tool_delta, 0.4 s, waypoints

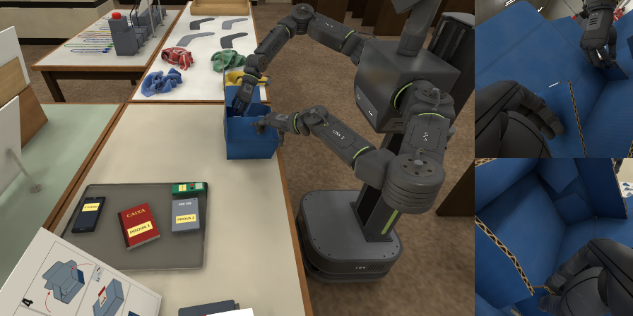R 16 585 972, -38 92 1, -9 -2 -100, 0, tips 13 33 104, 18 42 105, 4 43 104, -10 43 101, -23 34 89. L 102 531 754, -37 89 25, 73 45 -52, 62, tips 12 24 97, 17 -48 102, 3 -53 105, -11 -54 102, -24 -88 85. Base. Camera 642, 1 65 76, 100 -1 0

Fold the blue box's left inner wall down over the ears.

R505498510500503500500t504529483i498481491m500494497r500498499l500506503 L519484529503490479505t500503499i503492503m500500500r500500500l500500500 B500500500
